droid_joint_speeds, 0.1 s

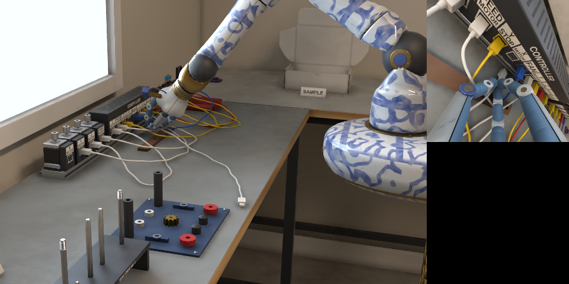R joints 17 53 19 95 60 -22 0, 716 -82 35, 65 -21 -73, 8 -94 34, 1, tips 0 -9 147, 6 4 148, -8 5 148. Torso joints 584. Base. Camera 111 1491 527, 25 -92 -31, -96 -27 2

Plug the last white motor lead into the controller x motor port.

[0.01, -0.01, 0.01, 0.02, -0.03, -0.01, 0.02, 1.00, 0.000, 0.013, 0.000, -0.010, -0.009, 0.000, 0.013, -0.007, 0.000, 0.000, 0.000, 0.000, 0.00]
